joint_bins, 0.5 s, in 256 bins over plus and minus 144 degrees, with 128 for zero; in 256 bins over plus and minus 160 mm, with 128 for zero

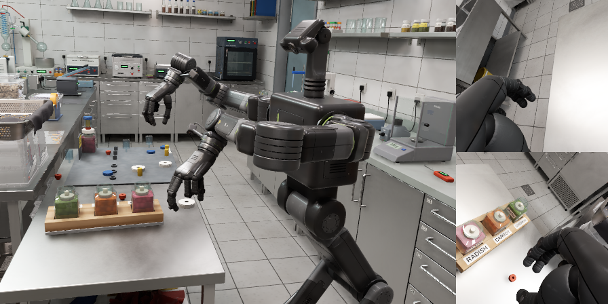R joints 88 80 -57 119 -91 83 -155, 399 -340 302, 0 0 -100, 97 25 0, 30, tips 15 25 125, 24 69 126, 6 69 125, -10 40 66, -21 39 60. L joints 98 27 -94 121 62 -103 115, 418 81 171, 0 0 -100, -91 -41 0, 78, tips 15 0 124, 24 -94 125, 6 -93 125, -10 -40 66, -21 -39 59. Torso joints 332. Base. Camera 719 1048 585, -38 -89 -26, -92 38 5

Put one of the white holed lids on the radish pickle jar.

128 128 128 128 128 128 128 80 128 128 128 128 128 128 128 128 128 128 128 128 128 128 128 128 128 128 128 128 128 128 207 128 128 128 128 128 128 128 128 128 128 128 128 128 128 128 128 113 99 112
